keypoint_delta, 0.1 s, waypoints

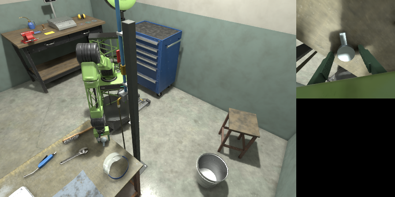R -343 1134 767, 0 100 0, -96 -1 -27, 72. Base. Camera 1744, 1 66 75, 100 -1 0

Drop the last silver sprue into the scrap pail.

R499499500465500489539501510 B500500500
